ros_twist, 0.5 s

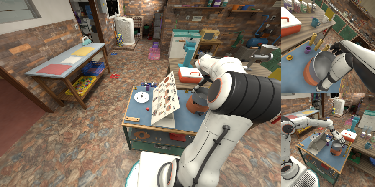R 629 -275 210, 2 0 -100, 16 -99 0, 136, tips 22 -24 171, 30 164 167, 5 157 174, -18 156 170, -39 150 144. Base. Camera 23 166 730, 70 9 -71, 13 -99 0

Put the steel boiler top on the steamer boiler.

twist: {linear: {x: -0.001, y: 0.001, z: 0.078}, angular: {x: 0.00, y: 0.00, z: 0.00}}
gripper: {position: 0.136}
thumb: {thumb_x: 0.000, thumb_y: 0.002, thumb_z: 0.002}
index: {index_x: 0.000, index_y: -0.013, index_z: 0.010}
middle: {middle_x: 0.000, middle_y: -0.004, middle_z: 0.002}
ring: {ring_x: 0.000, ring_y: 0.000, ring_z: 0.000}
little: {little_x: 0.000, little_y: 0.000, little_z: 0.000}
cmd_vel: {linear: {x: 0.000, y: 0.000}, angular: {z: 0.000}}
